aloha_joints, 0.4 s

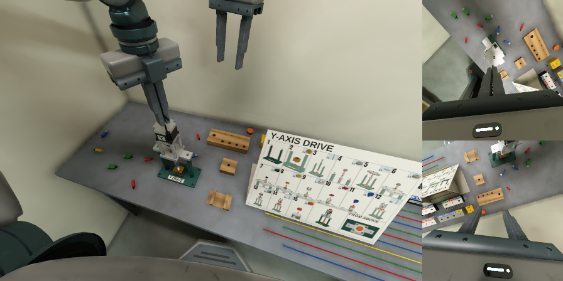R joints 131 3 -120 71 -42 83 89, 625 32 1187, -1 0 -100, 57 82 0, 60. L joints 128 43 -100 130 -58 86 -46, 409 180 1124, 0 0 -100, 78 -63 -1, 3. Torso joints 676. Base. Head 9 50. Camera 132 14 1397, 63 10 -77, 15 -99 0
[2.241, 0.751, -1.750, 2.271, -1.016, 1.495, -0.801, 0.02, 2.289, 0.044, -2.092, 1.231, -0.731, 1.456, 1.546, 0.47, 0.676, 0.000, 0.000, 0.000, 0.151, 0.872]

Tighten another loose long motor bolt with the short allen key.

[2.221, 0.752, -1.758, 2.290, -1.044, 1.476, -0.790, 0.00, 2.289, 0.045, -2.092, 1.232, -0.731, 1.456, 1.546, 0.47, 0.676, 0.000, 0.000, 0.000, 0.151, 0.870]
